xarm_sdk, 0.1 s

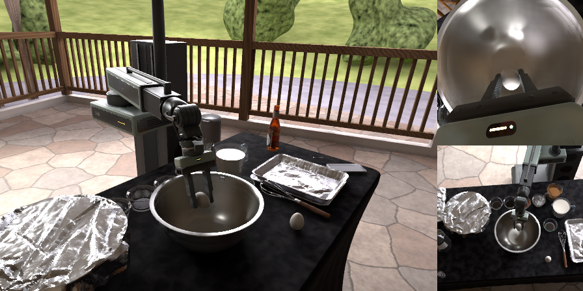R 262 705 96, 9 32 -94, 96 -29 -1, 44. Camera 805 1202 587, -72 -58 -39, -64 77 3
arm.set_servo_cartesian([262.0, 705.2, 96.2, -179.6, -19.7, 72.9])
arm.set_gripper_position(341)

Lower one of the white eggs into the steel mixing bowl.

arm.set_servo_cartesian([264.6, 704.3, 95.0, -179.5, -18.3, 72.8])
arm.set_gripper_position(306)
